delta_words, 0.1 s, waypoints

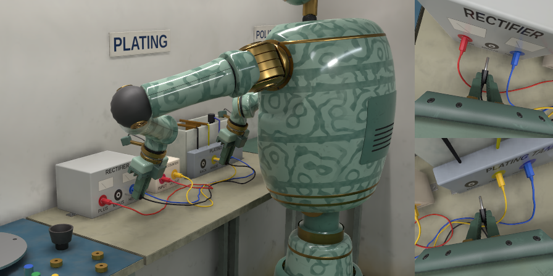R 62 510 1901, -28 93 25, 65 -1 76, 13. L -189 516 1550, -32 93 19, 54 1 84, 13. Base. Camera 578, 0 22 97, 100 -1 0

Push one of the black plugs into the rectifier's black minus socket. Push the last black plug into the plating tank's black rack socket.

R left 20 down 16 away 7 ccw 6 tipleft 1 close 13 L left 12 down 11 away 9 cw 2 close 13
